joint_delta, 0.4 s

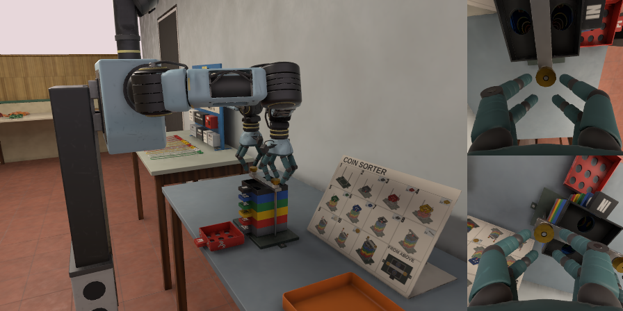R joints 93 25 -108 90 -87 73 130, 487 -73 221, 0 0 -100, -42 91 0, 40, tips 19 -28 131, 19 28 131, -19 19 129, -19 -19 129. L joints 87 31 -101 96 -94 78 -120, 472 98 221, 0 0 -100, -100 9 0, 40, tips 19 29 130, 19 -27 131, -19 -19 129, -19 19 129. Torso joints 879. Base. Camera -64 -978 567, 38 89 -25, 92 -40 -2

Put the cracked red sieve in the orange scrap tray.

R527508518513521529499501t500499500i500500500m500508502r500493502 L526509519516524530502501t500500501i500499501m500492502r500508502 B500500499
